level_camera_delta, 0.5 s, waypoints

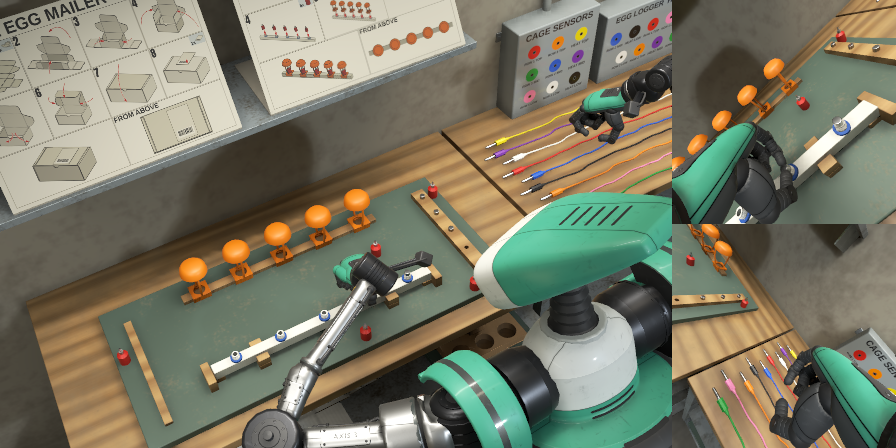R 447 1124 1309, -1 100 0, -80 -1 60, 10, tips 17 30 106, 18 65 108, 6 44 74, -10 40 66, -21 39 60. L -50 1241 1019, -3 100 5, 33 5 -94, 2, tips 19 -34 107, 19 -56 108, 7 -45 62, -10 -43 56, -22 -42 50. Base. Camera 1306, -6 71 70, 100 9 0

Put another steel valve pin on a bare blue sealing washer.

R500500500500500500501t500500500i501499500m500500500r500500499l500500500 L500497500500500500504t500503500i500497500m500501501r500500500l500500500
